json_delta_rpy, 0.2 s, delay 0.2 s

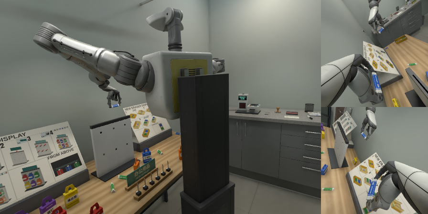R 545 -239 388, 0 0 -100, 62 79 0, 42, tips 12 11 134, 17 89 135, 7 48 67, -11 47 60. L 577 130 387, 0 0 -100, -39 92 0, 42, tips 12 -10 134, 17 -88 135, 7 -48 68, -11 -47 60. Base. Camera -563 535 553, 81 -56 -17, -58 -81 -7

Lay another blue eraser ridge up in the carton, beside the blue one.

{"right": {"position": {"x": -0.6, "y": -0.8, "z": 0.1}, "grip": 0.26}, "left": {"position": {"x": -0.6, "y": -0.8, "z": 0.4}, "grip": 0.25}, "base": {"forward": -13.0, "left": -24.5, "turn_left": 1.1}}
